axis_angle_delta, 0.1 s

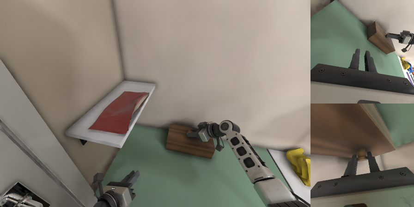R 586 -201 105, 51 53 -68, -72 69 0, 29. L 369 87 93, 81 -45 -37, -24 -84 49, 15. Base. Head 0 34. Camera 126 1 615, 83 0 -56, 0 -100 0

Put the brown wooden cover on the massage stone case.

right position: 0.0 0.0 -1.4; rotation: -0.67 0.74 -0.05 1.2; gripper: 0.0
left position: 0.1 0.0 -0.1; rotation: 0.33 0.94 -0.07 0.3
base: 0.0 0.0 0.0
head: 0.2 0.0
